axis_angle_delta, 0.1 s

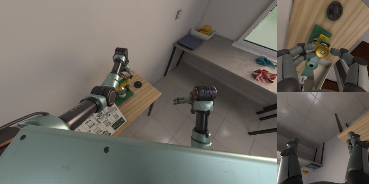R 436 -285 263, 27 -11 -96, 1 99 -11, 126, tips 0 -75 146, 12 74 147, -12 74 147. L 640 179 231, 0 0 -100, -24 -97 1, 35, tips 0 27 129, 12 -25 131, -12 -25 130. Base. Camera 123 8 842, 53 6 -85, 12 -99 0

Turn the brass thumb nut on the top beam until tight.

right rotation: -0.97 0.23 -0.03 0.1; thumb: 0.0 0.0 0.0; index: 0.0 0.0 0.0; middle: 0.0 0.0 0.0
left position: 0.0 0.1 0.0; rotation: 0.00 0.00 1.00 27.0; gripper: 3.5; thumb: 0.0 0.0 0.0; index: 0.0 0.0 -0.1; middle: 0.0 0.0 0.0
base: 0.0 0.0 0.0
